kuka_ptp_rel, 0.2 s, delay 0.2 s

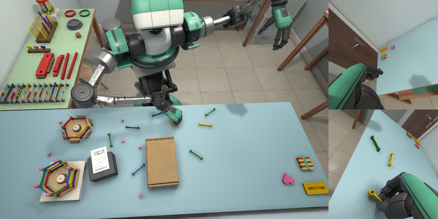R joints 98 49 -103 126 58 -46 36, 419 -18 23, 0 0 -100, 60 80 0, 0, tips 17 42 124, 21 57 123, 3 53 123, -12 51 119, -28 66 110. L joints 110 94 -44 105 96 -106 13, 360 458 399, 1 0 -100, -100 0 -1, 96, tips 15 12 123, 21 -106 124, 4 -106 125, -13 -107 122, -28 -104 102. Torso joints 193. Base. Camera 790 -248 912, -44 19 -88, 37 93 1

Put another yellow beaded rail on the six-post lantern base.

R: PTP_REL {A1 3.11, A2 8.06, A3 -0.41, A4 1.49, A5 5.13, A6 -0.33, A7 -4.52}
L: PTP_REL {A1 -0.12, A2 0.12, A3 -0.13, A4 -0.01, A5 0.03, A6 0.21, A7 -0.10}
